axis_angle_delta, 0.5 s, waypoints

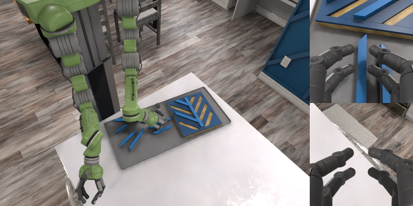R 534 -547 117, 43 -61 -67, -82 -57 0, 22, tips 18 -19 147, 18 19 147, -18 18 146, -18 -18 147. L 494 -23 50, 24 63 -74, 93 -36 0, 21, tips 18 19 146, 18 -19 147, -18 -18 147, -18 18 147. Base. Camera 893 -578 1108, -38 47 -80, 77 64 1

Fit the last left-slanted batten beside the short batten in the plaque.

right position: 0.0 0.0 0.0; gripper: 2.2; thumb: 0.0 0.0 0.0; index: 0.0 0.0 0.0; middle: 0.0 0.1 0.0; ring: 0.0 -0.1 0.0
left position: 0.0 0.1 -1.0; rotation: -0.78 -0.34 -0.53 0.1; gripper: 2.1; index: 0.0 0.0 0.0; middle: 0.0 0.0 0.0; ring: 0.0 0.0 0.0
base: 0.0 0.0 0.0
